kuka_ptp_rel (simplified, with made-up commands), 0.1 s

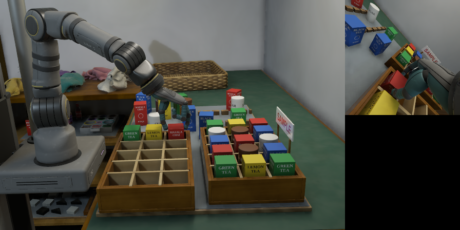R joints 81 0 50 111 30 40 -50, 452 -162 96, 0 0 -100, 100 0 0, 26, tips 12 13 104, 12 66 105, 5 38 54. Torso joints 382. Base. Camera 476 -1046 415, -3 95 -31, 100 2 -4

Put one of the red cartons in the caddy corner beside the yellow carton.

GRIP(29.0)
SET_middle({middle_x 0.0, middle_y 0.0, middle_z 1.1})
